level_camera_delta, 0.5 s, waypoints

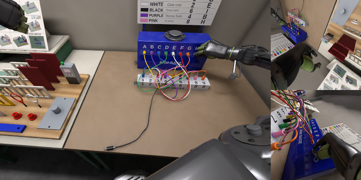R 336 374 584, -30 62 73, -87 -49 6, 0, tips 14 40 123, 17 51 125, 6 44 68, -10 41 60, -22 40 55. L -406 172 438, -37 59 72, -84 -54 2, 14, tips 15 -26 124, 15 -68 126, 6 -43 74, -10 -40 66, -21 -39 60. Base. Head -26 49. Camera 505, 0 75 66, 100 0 0

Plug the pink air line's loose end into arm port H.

R508474480t501502499i501497499m500500500r500500499l500500500 L500500500500500500499t501501500i500500500m500500500r500500500l500500500 B500500500 E501500
